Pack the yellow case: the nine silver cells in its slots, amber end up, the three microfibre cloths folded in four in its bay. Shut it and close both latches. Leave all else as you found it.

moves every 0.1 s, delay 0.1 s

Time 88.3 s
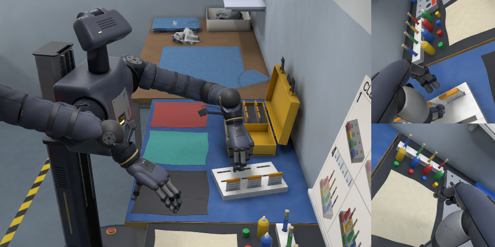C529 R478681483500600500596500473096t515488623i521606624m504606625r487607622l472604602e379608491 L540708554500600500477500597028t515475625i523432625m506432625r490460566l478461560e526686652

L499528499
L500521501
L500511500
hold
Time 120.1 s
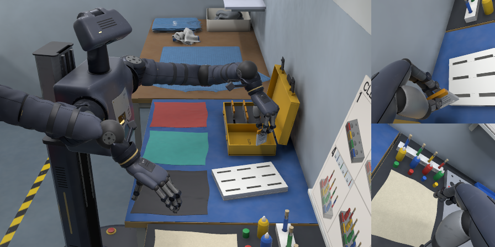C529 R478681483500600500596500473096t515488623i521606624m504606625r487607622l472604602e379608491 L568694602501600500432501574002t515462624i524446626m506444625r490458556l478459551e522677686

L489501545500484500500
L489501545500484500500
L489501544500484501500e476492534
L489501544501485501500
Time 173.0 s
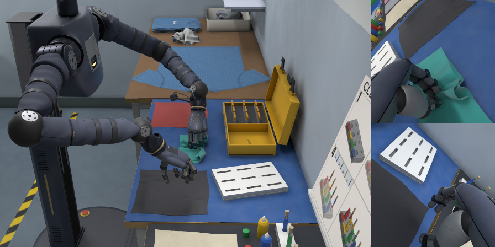C529 R492703536501600500600499510046t515516624i524578625m506577625r490540566l478539560e398635499 L508730631500600500511500599000t515460624i524444623m506446626r490460561l479460555e476663721

Lr500500497l500500498
L500504501l500500498
Lr500499497l500499498
Ll500499498
hold
Lr500499499l500499499
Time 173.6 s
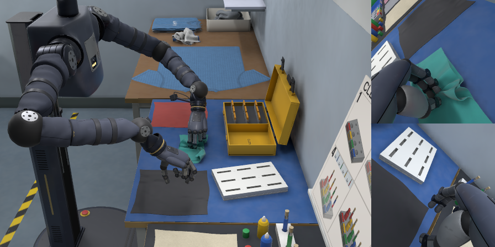C529 R492703536501600500600499510046t515516624i524578625m506577625r490540566l478539560e398635499 L508730631500600500511500599000t515460624i524444623m506446626r490459557l478458551e476663721

Ll500499499
Lr499499499
Lr499499499
Lr499498499
hold
Lr500499500
L500502501
L500499502
L500494501
L500488501i498508497
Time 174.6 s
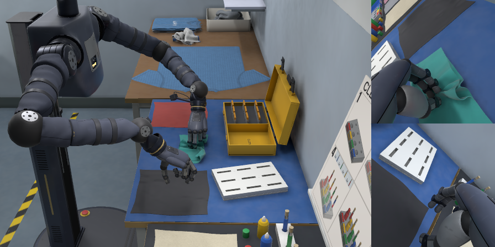C529 R493703536501600500600499510046t515516624i524578625m506577625r490540566l478539560e398635499 L508730631499600500511500599000t515460624i523444623m506446626r490457556l478458551e476662721

L500483500
L500480500
L500479500
L500479501
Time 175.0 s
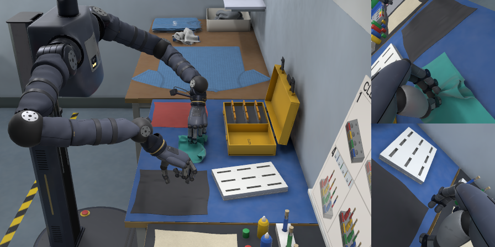C529 R492703536501600500600499510046t515516624i524578625m506577625r490540566l478539560e398635499 L508722631500600500511500599000t515460624i523444623m506447626r490457556l478458551e477659723

L500479501
L500479500
L500478500
L500479500
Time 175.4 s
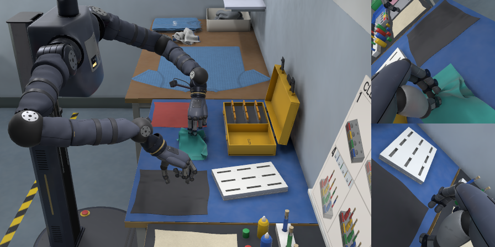C529 R492703536501600500600499510046t515516624i524578625m506577625r490540566l478539560e398635499 L508713631500600500511500599000t515460624i523444623m506447626r490457556l478458551e478655725

L500479500
L500479500
L500479501e504488504
L500478501
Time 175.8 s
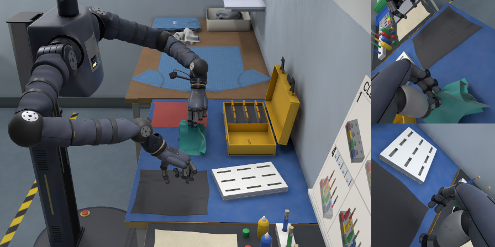C529 R492703536501600500600499510046t515516624i524578625m506577625r490540566l478539560e398635499 L508703632500600500511500599000t515460624i523444623m506447626r490457556l478458551e480651726

L500480500
L500482500
L500485500
L500489500
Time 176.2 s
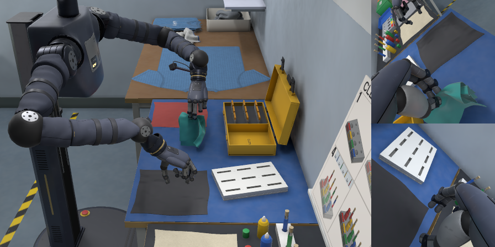C529 R492703536501600500600499510046t515516624i524578625m506577625r490540566l478539560e398635499 L508695632499600500511500599000t515460624i523444623m506447626r490457556l478458551e481647727

L499494500
L500497500
hold
hold
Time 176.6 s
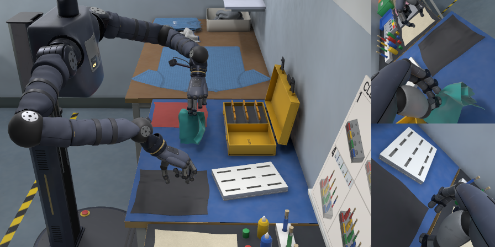C529 R492703536501600500600499510046t515516624i524578625m506577625r490540566l478539560e398635499 L508693632499600500511500599000t515460624i523444623m506447626r490457556l478458551e481647727

hold
hold
hold
hold
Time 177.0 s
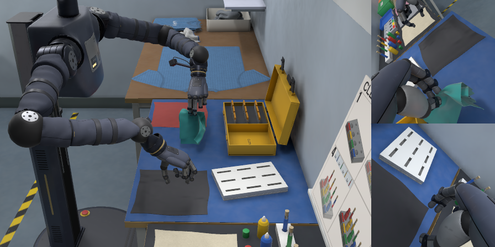C529 R492703536501600500600499510046t515516624i524578625m506577625r490540566l478539560e398635499 L508693631499600500511500599000t515460624i523444623m506447626r490457556l478458551e481647727

hold
hold
hold
hold
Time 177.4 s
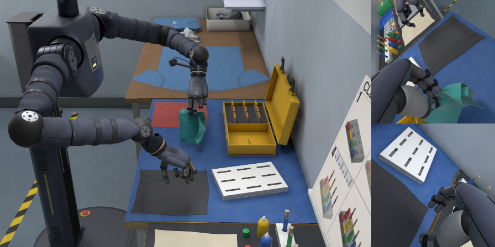C529 R492703536501600500600499510046t515516624i524578625m506577625r490540566l478539560e398635499 L508693631499600500511500599000t515460624i523444623m506447626r490457556l478458551e481647727

hold
hold
hold
hold
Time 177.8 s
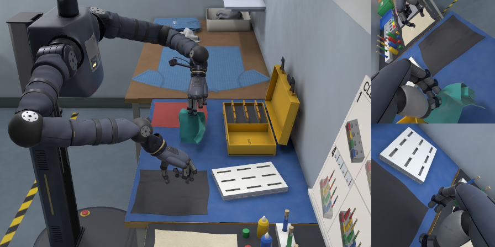C529 R492703536501600500600499510046t515516624i524578625m506577625r490540566l478539560e398635499 L508693631499600500511500599000t515460624i523444623m506447626r490457556l478458551e481647727

hold
hold
hold
hold
